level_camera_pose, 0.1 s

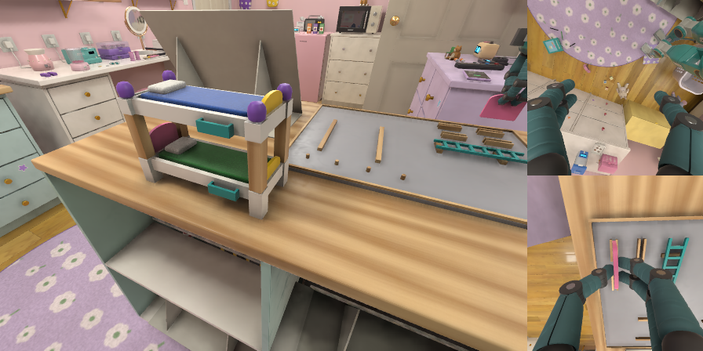R 559 155 532, 1 100 0, -40 0 -92, 1, tips 0 -8 145, 12 10 146, -12 9 147. L -409 -39 -232, 0 100 0, 100 0 -7, 112, tips 0 66 145, 12 -64 147, -12 -64 147. Base. Head -46 35. Camera 1058, 0 57 82, 100 0 0
R640539383501600500460500408001t500500500i500500500m500500500 L398490192500600500600500493112t500500500i500500500m500500500 B500500500 E500500

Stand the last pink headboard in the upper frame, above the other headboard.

R635527382501600501466501406000t500513494i500491497m500490496 L398490192500600500600500493113i500499500m500499500
